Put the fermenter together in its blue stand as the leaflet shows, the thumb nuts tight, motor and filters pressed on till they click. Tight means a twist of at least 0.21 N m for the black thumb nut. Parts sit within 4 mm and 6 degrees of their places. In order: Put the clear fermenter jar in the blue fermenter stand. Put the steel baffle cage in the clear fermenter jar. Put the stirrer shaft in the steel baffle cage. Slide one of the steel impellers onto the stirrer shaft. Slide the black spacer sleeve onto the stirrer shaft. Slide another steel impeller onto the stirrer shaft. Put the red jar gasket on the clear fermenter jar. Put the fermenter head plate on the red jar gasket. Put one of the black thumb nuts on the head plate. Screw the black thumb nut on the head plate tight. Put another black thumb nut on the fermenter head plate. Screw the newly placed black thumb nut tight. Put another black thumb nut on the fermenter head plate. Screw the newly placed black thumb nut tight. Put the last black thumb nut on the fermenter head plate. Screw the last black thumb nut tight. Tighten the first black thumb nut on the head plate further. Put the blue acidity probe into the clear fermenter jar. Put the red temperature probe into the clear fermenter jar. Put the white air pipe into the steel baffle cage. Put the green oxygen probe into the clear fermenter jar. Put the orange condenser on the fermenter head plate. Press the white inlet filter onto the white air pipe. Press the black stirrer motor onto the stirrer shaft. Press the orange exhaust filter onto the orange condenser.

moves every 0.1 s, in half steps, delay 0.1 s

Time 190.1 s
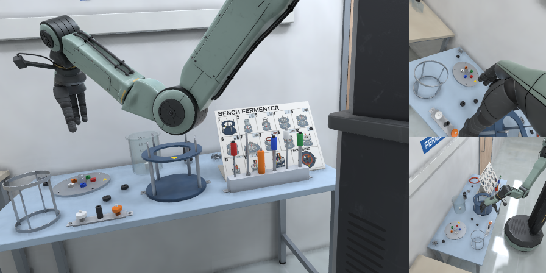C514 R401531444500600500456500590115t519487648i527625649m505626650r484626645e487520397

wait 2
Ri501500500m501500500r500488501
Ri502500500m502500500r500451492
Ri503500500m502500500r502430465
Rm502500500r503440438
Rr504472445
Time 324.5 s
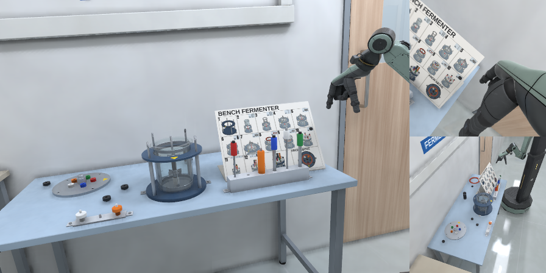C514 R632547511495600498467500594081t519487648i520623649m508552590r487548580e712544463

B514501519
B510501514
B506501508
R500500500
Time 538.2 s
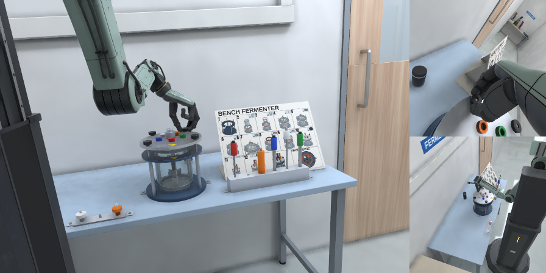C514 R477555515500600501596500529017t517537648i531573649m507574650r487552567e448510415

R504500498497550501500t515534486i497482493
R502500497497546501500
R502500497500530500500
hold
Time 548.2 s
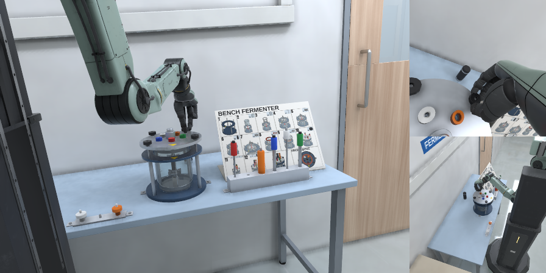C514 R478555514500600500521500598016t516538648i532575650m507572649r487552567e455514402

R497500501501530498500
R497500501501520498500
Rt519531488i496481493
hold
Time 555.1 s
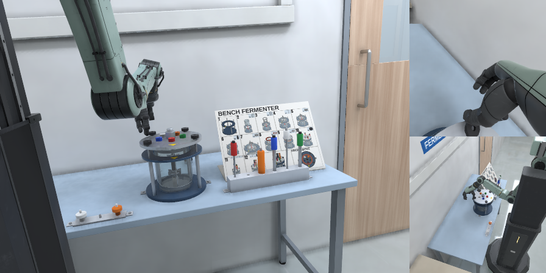C514 R437555520500600500455500590052t525521649i531592650m508593650r487548580e450512410

R554500482t493500500
R530500455t497498500
R497498445t500496500
R485500450t502495501
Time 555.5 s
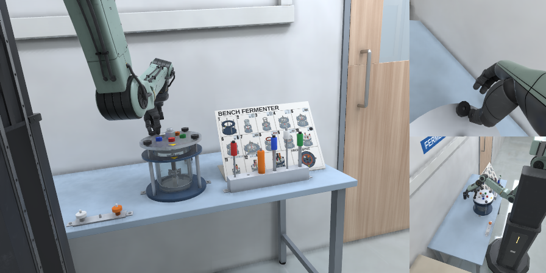C514 R446555516500600500455499589048t515525648i531592650m508593650r487548580e452513408

R496504459t506495501
R506504473t506498501
R507502488t503499500
hold
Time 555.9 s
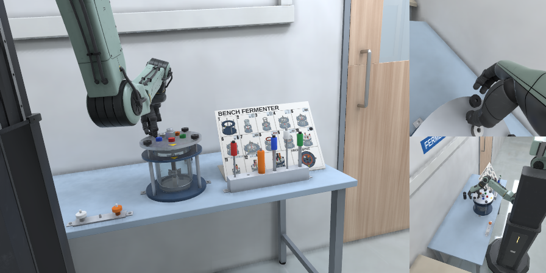C514 R445555508500600501455499589053t519520649i531592650m508593650r487548580e451515400

hold
hold
Ri500498499
Rt500501500m500499500
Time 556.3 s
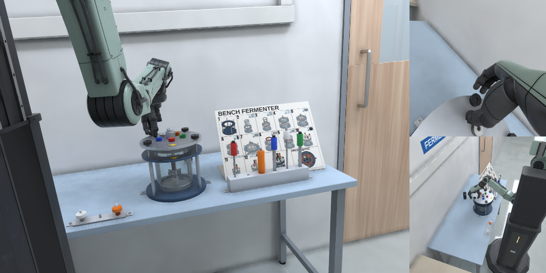C514 R445555508500600500455500589053t520520649i531592650m508593650r487548580e451515400

Rt500505500i499496500m500498500r500500499
R496500507t500510499i499495500m500495499r500500496
R488498521t500513498i499494499m500494498
R474498525t500498500i500503500m501500500r500500502
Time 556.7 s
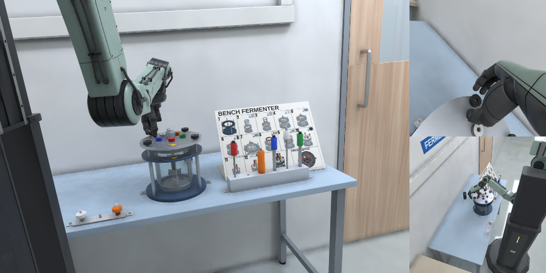C514 R444555509500600500455500589043t520526648i530587650m508589649r487549577e451515400

R455498518m500503501
R454498529t501499501r500500503
R471498548t501505500
R502498554t499507500
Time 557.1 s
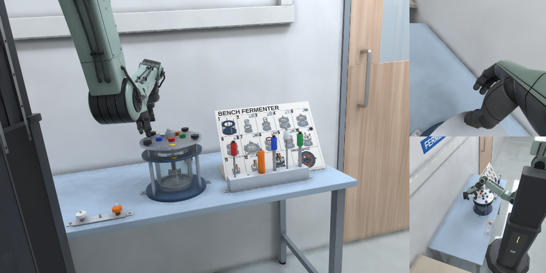C514 R437555514500600499455501589057t522514649i530591650m508591650r487548580e450514404

R535498543t497508499
R554498515t492506499
R555500481t491500500
R528500454t495497500
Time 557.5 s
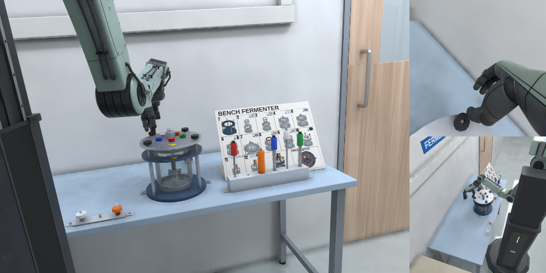C514 R443555521500600500455500590043t520528648i530591650m508591650r487548580e451512412

R495498444t498495500
R485502450t501495500
R494506462t505495501
R504504477t504498501
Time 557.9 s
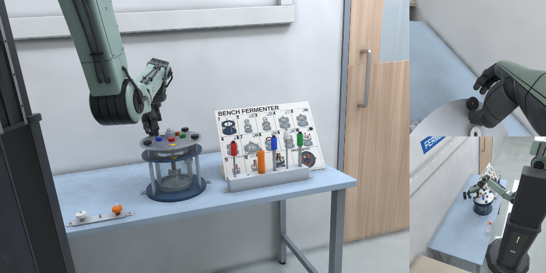C514 R444555510500600500455500589049t516522648i530591650m508591650r487548580e451514402

Rt503499501
R504502498t503499500
hold
Rt502499500
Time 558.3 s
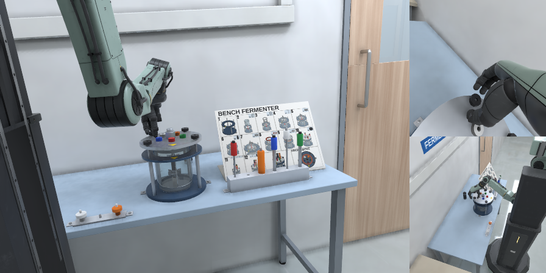C514 R445555508500600500455500589049t519522648i530591650m508591650r487548580e451515400

Rt501504500i500496500m500496500
Ri500495500m500495500
Ri500495500m500495500
Rt500504500i500495500m500495500
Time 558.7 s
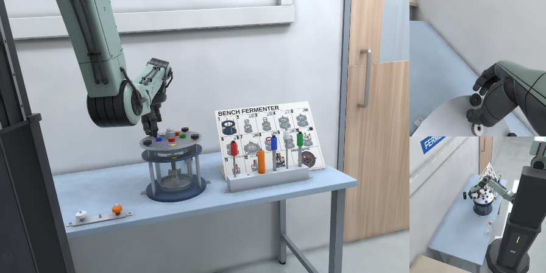C514 R445555508500600500455500589044t519524648i530587650m508587650r487548580e451515400

Rt500504500i500495500m500495500
Ri500495500m500495500
Rt500505500i500495500m500495500
Rt500505500i500495500m500495500
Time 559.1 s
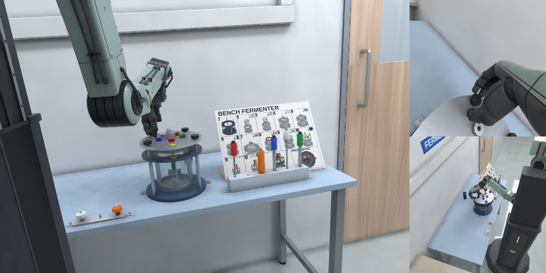C514 R445555508500600500455500589036t519526649i530581650m508581650r487548580e451515400

Rt500505500i500495500m500495500
Rt500505500i500495500m500495500
Rt500501500i500499500m500495500
Rt500505499i500498499m500499499
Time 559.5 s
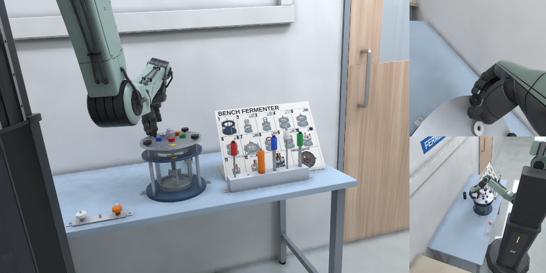C514 R445555508500600500455500589027t519530649i531576650m508576650r487548580e451515400

Rt501515496i499493497m500495497r500500497
Rt503527492i498487496m500489495r500500496
Rt503531489i498484495m499486494
Rm499486494r500500497
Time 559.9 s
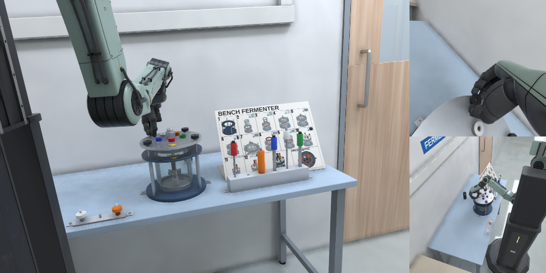C514 R445555508500600500455500589020t519535648i530574649m508574649r487548577e451515400

Rt503530489i498483494m499485493r500500497
Rr500500497
Rr500501497
Rt504530489r500501497
hold
